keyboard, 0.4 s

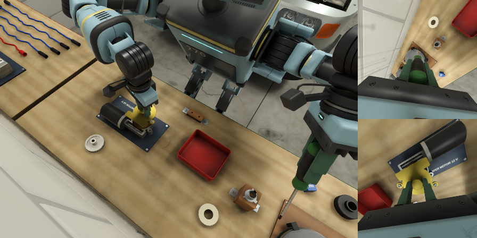R -99 547 377, -1 100 0, -64 0 77, 28. L 249 352 116, -8 88 -47, 25 48 84, 29. Base. Camera 1494, 3 85 53, 100 -3 0

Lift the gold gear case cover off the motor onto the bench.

R> d53 f9 w74 x28 L> x29
